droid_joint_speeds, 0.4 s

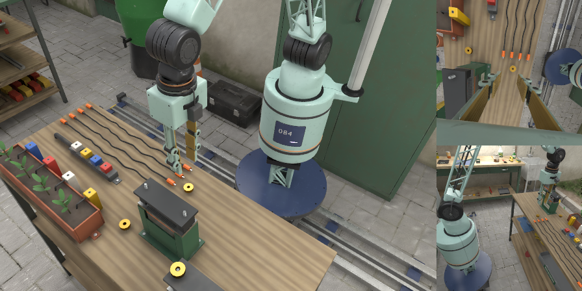R joints 21 23 109 0 47 -91, 662 -245 1009, 1 0 -100, -94 35 -1, 50. Torso joints 23. Base. Camera 1239 35 1695, -67 -21 -71, -30 95 0

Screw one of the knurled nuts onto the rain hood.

[0.02, 0.16, 0.23, 0.00, -0.39, -0.02, 0.72, 0.000, 0.000, 0.000, 0.000]
